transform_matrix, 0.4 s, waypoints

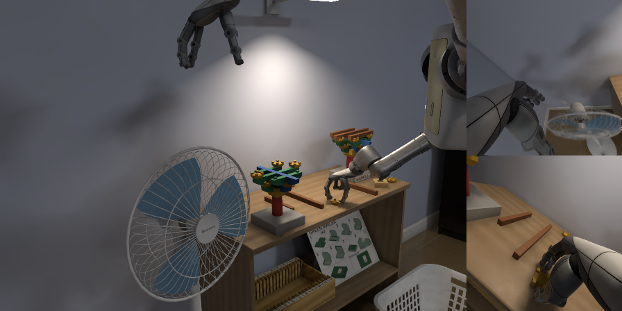R 390 -483 31, 9 7 -99, 90 -43 5, 44, tips 14 21 134, 26 81 135, 7 82 136, -11 44 71. L 600 269 629, 0 0 -100, -100 0 0, 104, tips 9 10 133, 25 -112 135, 6 -113 135, -11 -113 131. Base. Camera 272 1029 629, 35 -90 -26, -94 -35 -5
right matrix: 0.427 0.900 0.085 0.390 0.899 -0.433 0.069 -0.483 0.099 0.047 -0.994 0.031; gripper: 0.044; thumb: 0.014 0.021 0.134; index: 0.026 0.081 0.135; middle: 0.007 0.082 0.136; ring: -0.011 0.044 0.071
left matrix: 0.001 -1.000 -0.001 0.600 -1.000 -0.001 0.001 0.269 -0.001 0.001 -1.000 0.629; gripper: 0.104; thumb: 0.009 0.010 0.133; index: 0.025 -0.112 0.135; middle: 0.006 -0.113 0.135; ring: -0.011 -0.113 0.131
base: 0.000 0.000 0.000

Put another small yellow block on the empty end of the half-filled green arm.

right matrix: 0.428 0.900 0.086 0.390 0.898 -0.434 0.069 -0.483 0.100 0.048 -0.994 0.017; ring: -0.011 0.043 0.070
left matrix: 0.001 -1.000 -0.002 0.600 -1.000 -0.001 0.000 0.269 0.000 0.002 -1.000 0.629
